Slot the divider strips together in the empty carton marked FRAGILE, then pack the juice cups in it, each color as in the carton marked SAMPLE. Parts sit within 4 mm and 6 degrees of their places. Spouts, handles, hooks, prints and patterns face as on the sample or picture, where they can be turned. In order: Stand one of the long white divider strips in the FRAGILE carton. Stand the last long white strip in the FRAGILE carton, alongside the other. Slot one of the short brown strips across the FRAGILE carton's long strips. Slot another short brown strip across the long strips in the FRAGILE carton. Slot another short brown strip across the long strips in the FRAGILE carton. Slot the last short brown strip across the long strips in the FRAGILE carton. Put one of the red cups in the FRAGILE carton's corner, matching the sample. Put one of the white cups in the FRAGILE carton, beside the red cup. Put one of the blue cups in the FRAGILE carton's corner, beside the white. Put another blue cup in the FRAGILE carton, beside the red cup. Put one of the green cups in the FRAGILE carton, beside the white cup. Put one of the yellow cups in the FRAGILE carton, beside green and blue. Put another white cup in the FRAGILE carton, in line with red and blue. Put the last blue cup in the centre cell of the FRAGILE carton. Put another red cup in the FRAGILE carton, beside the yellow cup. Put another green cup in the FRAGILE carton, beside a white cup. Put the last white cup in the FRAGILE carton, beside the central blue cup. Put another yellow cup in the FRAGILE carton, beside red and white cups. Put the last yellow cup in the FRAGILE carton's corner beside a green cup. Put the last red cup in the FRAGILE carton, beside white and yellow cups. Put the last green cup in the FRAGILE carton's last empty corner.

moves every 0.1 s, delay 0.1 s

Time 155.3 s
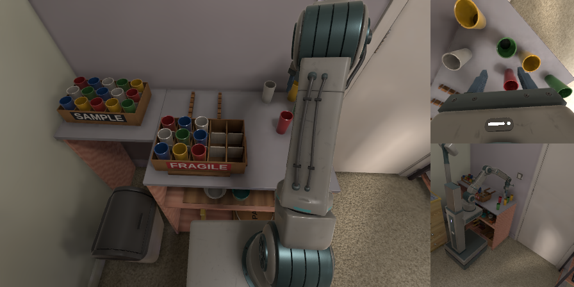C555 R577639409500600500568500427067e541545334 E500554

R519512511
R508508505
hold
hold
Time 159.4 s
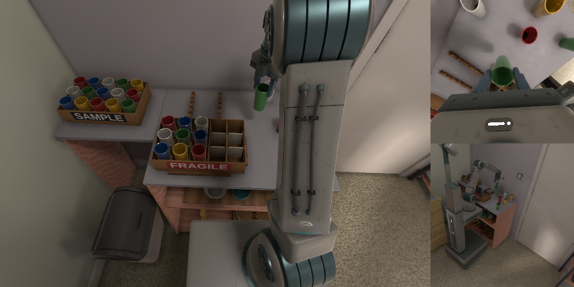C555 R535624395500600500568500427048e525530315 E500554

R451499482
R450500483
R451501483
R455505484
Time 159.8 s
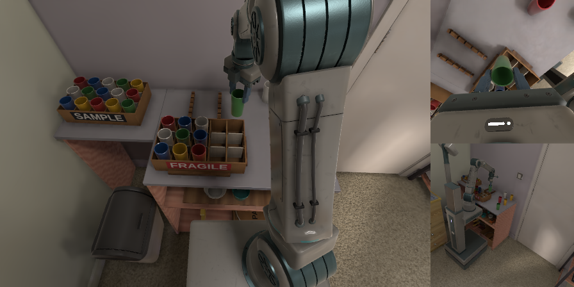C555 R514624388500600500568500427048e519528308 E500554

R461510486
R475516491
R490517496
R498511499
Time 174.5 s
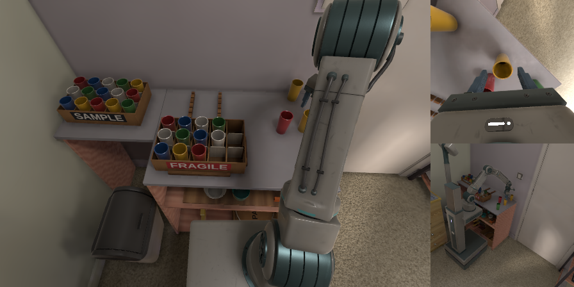C555 R588647393500600500568500427067e547541330 E500554

R499513500
R500506500
hold
R500500500
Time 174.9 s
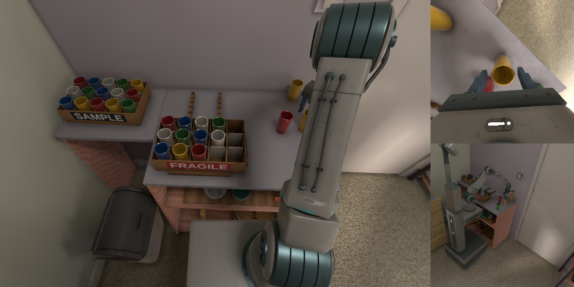C555 R588653393500600500568500427067e548543332 E500554

hold
R500500500500500500478
hold
hold
hold
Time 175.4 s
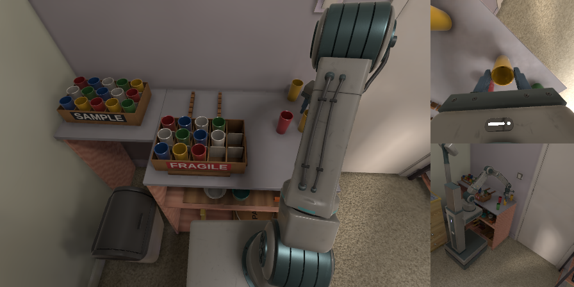C555 R588653393500600500568500427047e548544332 E500554

hold
R500500500500500500496
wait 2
R500491500500500500504
R500479500
R500465499
R500456499
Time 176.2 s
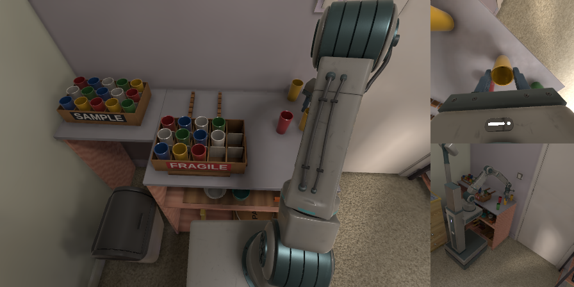C555 R588649393500600500568500427048e547542330 E500554

R499451499
R496451498
R482463491
R466478484
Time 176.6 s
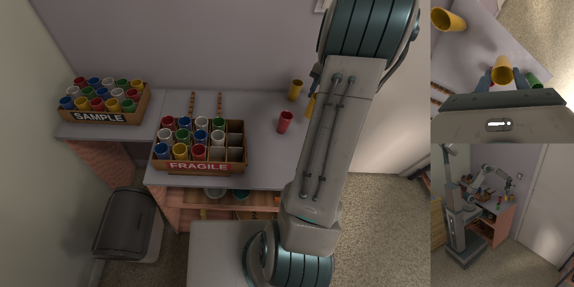C555 R587629392500600500568500427048e545535323 E500554

R456491480
R453497478
R453500478
R452500477
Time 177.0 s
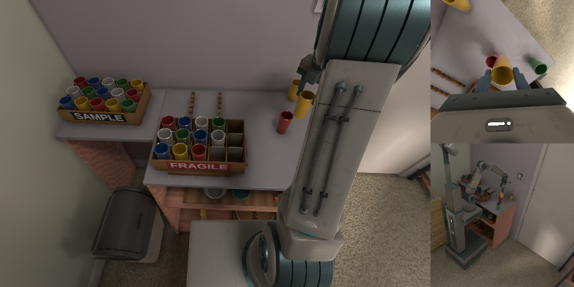C555 R571623385501600500568500427048e538528311 E500554

R453500477
R453499478
R453499478
R453500478
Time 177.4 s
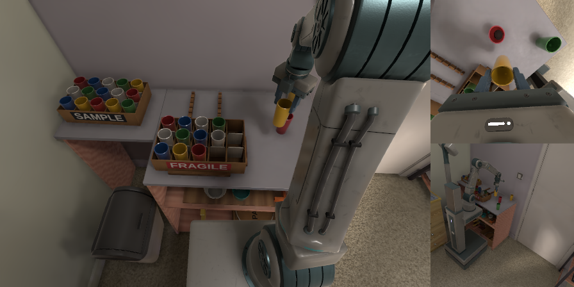C555 R550623375501600500568500427048e533523299 E500554

R453500478
R453499478500500501500
R453499477
R453500477
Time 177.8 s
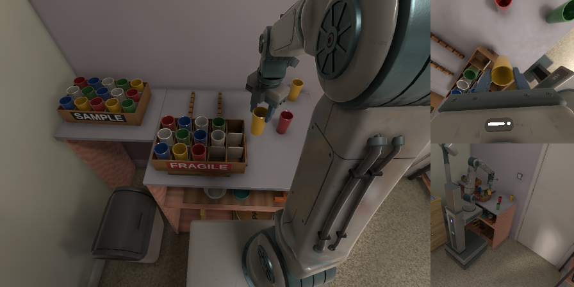C555 R530623366500600500568500427048e530520289 E500554

R453500478
R454501479
R457506480
R464512483
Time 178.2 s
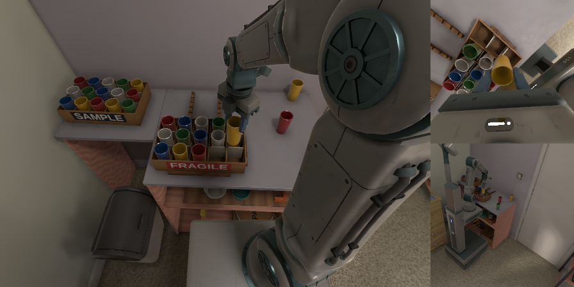C555 R510623356500600500568500427048e529519283 E500554

R478517489
R492518496
R498512499
R500504500
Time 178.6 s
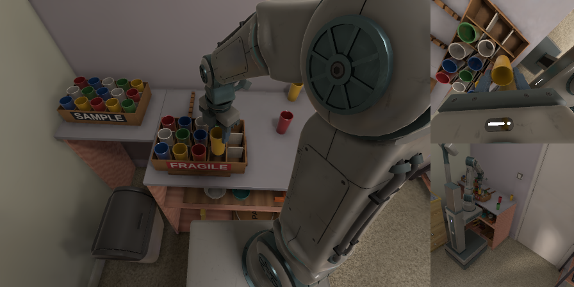C555 R499630351500600500568500427048e526519285 E500554

hold
hold
hold
hold
R500508500
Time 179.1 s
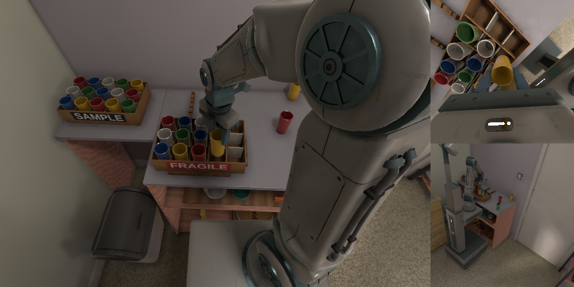C555 R499631351500600500568500427048e526519285 E500554

R500518500
R500529500
R500535500
R500534500
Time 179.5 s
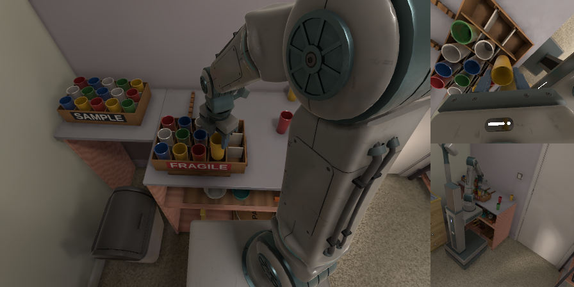C555 R499638351500600500568500427048e523521290 E500554

R500528500
R500520500e489506513
R500513500
R500506499
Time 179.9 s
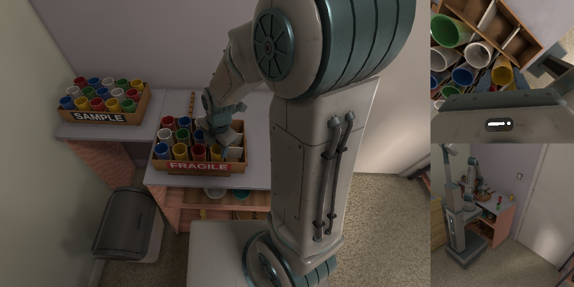C555 R499651351500600500568500426048e518524298 E500554

hold
R501502500
hold
R500502500500500500519
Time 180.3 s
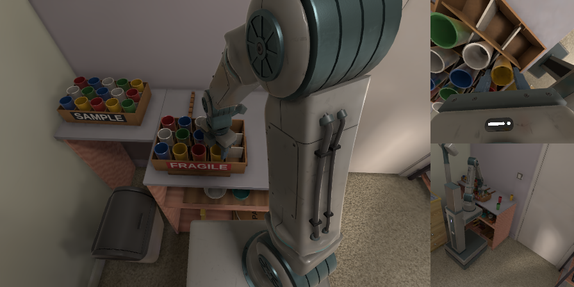C555 R499652351500600500568500427048e518524299 E500554

hold
hold
hold
hold
